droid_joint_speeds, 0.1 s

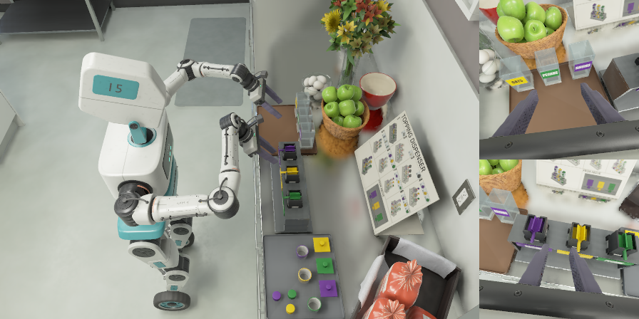R joints 99 7 -82 95 62 -95 83, 537 45 1113, 61 3 -79, 3 -100 -1, 41. L joints 62 67 -47 109 65 -73 31, 584 345 1075, 66 -8 -75, -11 -99 1, 85. Torso joints 397. Base. Camera 435 -870 2283, -2 61 -79, 100 -2 -4

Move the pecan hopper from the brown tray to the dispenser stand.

[-0.04, 0.80, 0.14, 0.79, 0.02, -0.04, -0.14, 0.68, 0.02, -0.50, -0.18, -0.69, -0.35, 0.05, -0.06, 0.34, 0.001, 0.000, 0.000, 0.00]
